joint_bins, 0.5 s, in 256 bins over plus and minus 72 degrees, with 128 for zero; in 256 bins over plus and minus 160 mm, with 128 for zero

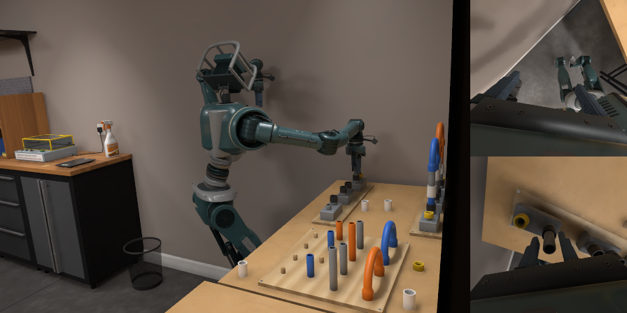R joints 73 28 -69 67 -109 96 50, 575 -200 99, -1 -1 -100, -25 -97 1, 38. L joints 0 132 34 114 142 -96 25, 302 269 412, 0 -1 -100, -27 -96 1, 110. Torso joints 394. Base. Camera -539 -1703 585, 32 92 -21, 94 -34 -8

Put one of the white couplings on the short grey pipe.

130 128 129 129 129 131 129 105 128 128 128 128 128 128 128 255 128 128 128 128
